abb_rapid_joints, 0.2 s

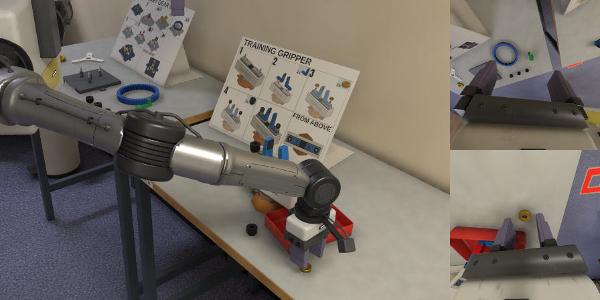R joints 86 35 -114 54 -76 67 68, 662 -370 41, 0 0 -100, -78 -62 0, 40. L joints -8 112 17 113 113 -89 28, 392 453 341, 0 0 -100, 0 -100 0, 94. Torso joints 357. Base. Camera 432 -1179 745, 6 87 -49, 100 -6 2
T_ROB_R: MoveAbsJ [86.2,35.2,-113.6,53.6,-76.5,67.5,67.7], vmax, fine, tool0;
T_ROB_R: g_MoveTo 40.1;
T_ROB_L: MoveAbsJ [-8.0,111.7,17.3,113.1,113.0,-89.2,27.8], vmax, fine, tool0;
T_ROB_L: g_MoveTo 94.0;
Set_torso [356.9];
Set_base [0.0,0.0,0.0];

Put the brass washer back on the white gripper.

T_ROB_R: MoveAbsJ [85.2,33.9,-115.6,51.7,-74.7,65.4,66.7], vmax, fine, tool0;
Set_base [0.1,0.0,0.0];
